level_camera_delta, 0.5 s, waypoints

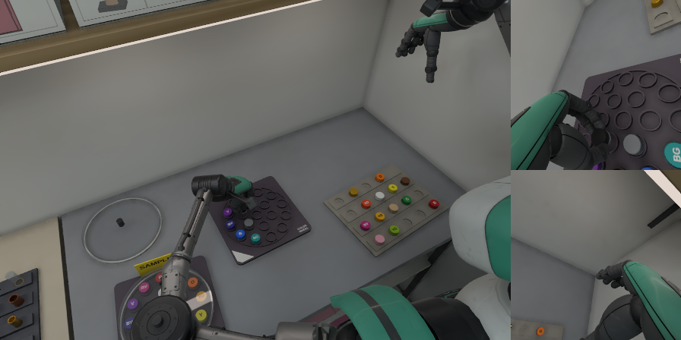R 354 397 689, 0 100 0, -24 0 97, 96, tips 15 -12 123, 21 106 124, 4 106 125, -13 107 122, -28 104 102. L -61 769 567, -1 100 0, -49 -1 -87, 18, tips 15 -30 124, 24 -63 125, 6 -64 125, -10 -42 56, -22 -41 51. Base. Camera 821, -2 73 68, 100 3 0

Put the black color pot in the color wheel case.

R500500500 L499520502500500500485t501485495i499507498m500509497r500500500l500500500
